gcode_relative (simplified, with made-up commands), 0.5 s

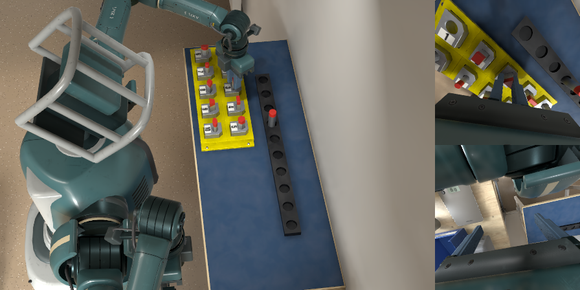R 180 -281 304, 0 0 -100, 0 100 0, 110. L 385 398 37, 0 0 -100, 50 -87 0, 17. Base. Camera 218 -812 1429, 6 58 -81, 99 -11 -1

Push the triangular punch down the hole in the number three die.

T2 G91 G1 X0.2 Y-0.2 Z-2.5 A0.0 B0.0 C0.0 S28.1
